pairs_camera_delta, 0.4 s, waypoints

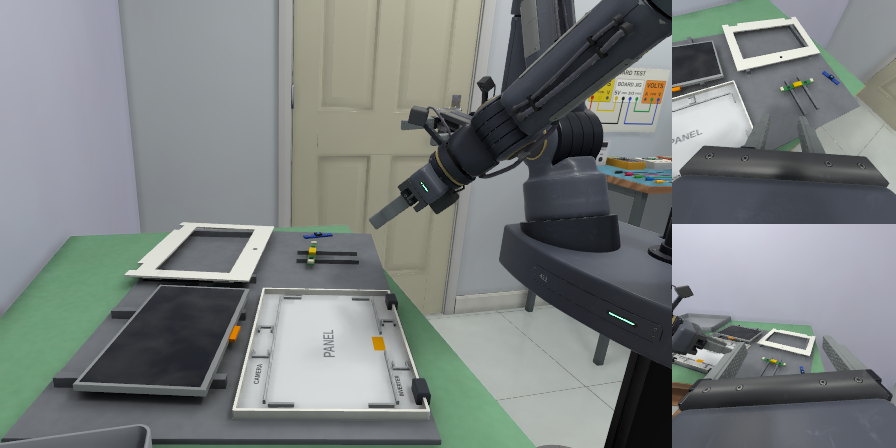R 170 -183 905, -94 14 -31, -34 -42 84, 110. L 78 -14 728, -65 51 56, 46 -31 83, 40. Camera 341, 4 -95 -31

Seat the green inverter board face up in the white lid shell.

R: position x=+1 y=+0 z=+0 rotation rx=+0.0 ry=-0.1 rz=+0.1 | L: position x=-95 y=+30 z=+123 rotation rx=-0.4 ry=-27.6 rz=-2.5
